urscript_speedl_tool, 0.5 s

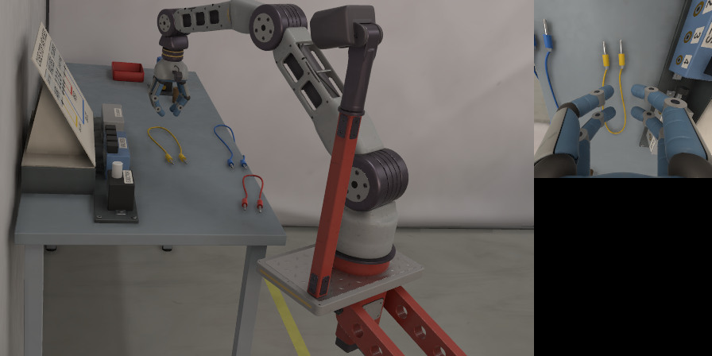R -206 606 1921, -1 100 4, -92 0 -39, 23, tips 18 -20 146, 18 19 147, -18 19 146, -18 -19 147. Base. Camera 1596, 5 38 93, 99 -13 0

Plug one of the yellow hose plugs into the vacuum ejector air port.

speedl(in_tool([0.006, 0.000, 0.092, 0.00, 0.00, 0.00]), a=5)
rq_move(209)
set_thumb([0.000, 0.000, 0.000])
set_index([0.000, 0.000, 0.000])
set_middle([0.000, 0.000, 0.000])
set_ring([0.000, 0.000, 0.000])
set_base([0.000, 0.000, 0.000])
